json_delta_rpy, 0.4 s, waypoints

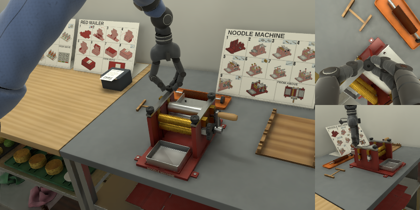R 565 -728 186, 0 0 -100, 14 -99 0, 18, tips 0 -21 176, 15 17 177, -15 21 178. Base. Camera -506 -666 760, 85 -1 -52, -7 -99 -11

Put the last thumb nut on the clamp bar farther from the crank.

{"arm": {"position": {"x": 1.9, "y": -2.1, "z": -2.0}, "rotation": {"roll": 0.2, "pitch": 0.0, "yaw": -45.4}, "grip": 0.02, "thumb": {"thumb_x": 0.0, "thumb_y": 12.3, "thumb_z": -4.6}, "index": {"index_x": 0.0, "index_y": -1.8, "index_z": -0.2}, "middle": {"middle_x": 0.0, "middle_y": -15.0, "middle_z": -5.5}}}
